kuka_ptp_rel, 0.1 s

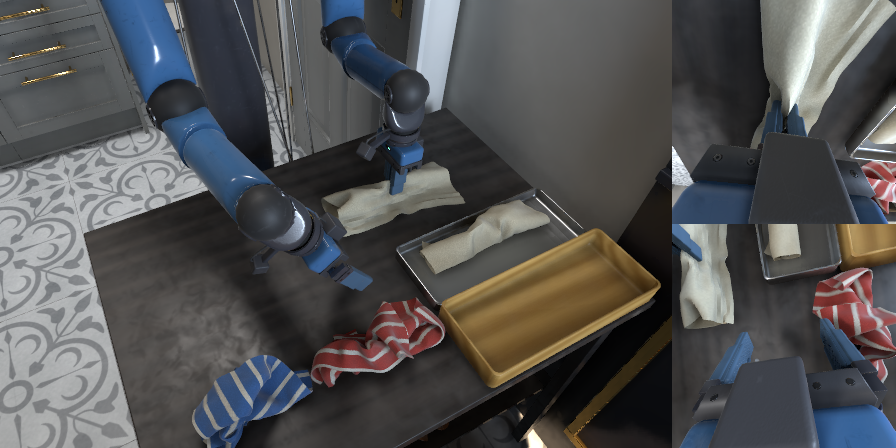R joints -6 25 76 35 -96 -79, 584 -36 96, 0 57 -82, 100 0 0, 94. L joints -8 -2 109 2 -105 98, 421 162 33, 2 -4 -100, 100 0 2, 10. Torso joints 650. Base. Camera 1039 -289 790, -58 30 -76, 46 89 -1

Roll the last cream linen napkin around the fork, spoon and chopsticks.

L: PTP_REL {A1 -0.37, A2 0.13, A3 -0.64, A4 -0.60, A5 0.16, A6 0.20}
L: GRIP(7.7)
